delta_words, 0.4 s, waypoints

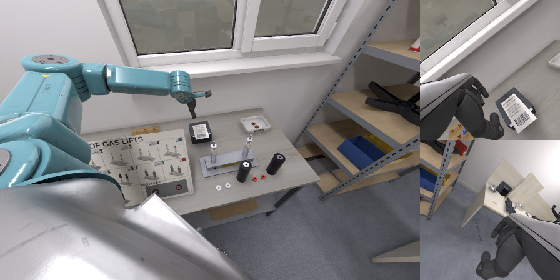R 567 357 59, 0 100 0, 98 0 -20, 22, tips 16 21 106, 17 72 108, 6 44 74. L -75 403 534, 13 99 3, 20 0 -98, 25, tips 16 -19 106, 16 -75 107, 6 -43 74. Base. Head 36 48. Camera 638, 0 74 67, 100 0 0

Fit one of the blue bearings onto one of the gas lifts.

R right 0 close 1t500500500i500500500m500500500 L left 106 down 98 away 43 tipnear 1 ccw 16 tipright 7 close 1t500500500i500500500m500500500 B500500500 E500500
